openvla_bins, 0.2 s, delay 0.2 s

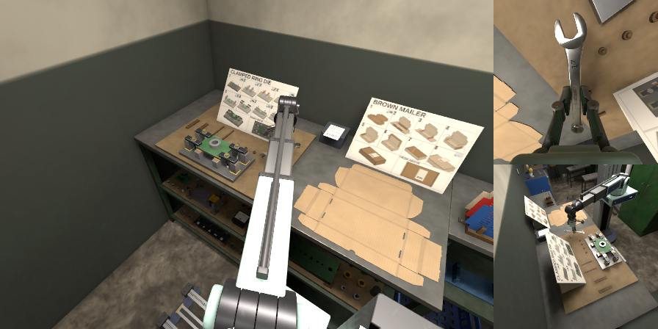R 159 -73 1080, -1 72 69, -40 -64 66, 17. Base. Camera 792, 0 -72 -70

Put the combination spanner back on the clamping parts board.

143 125 148 128 104 105 23 128 128 128
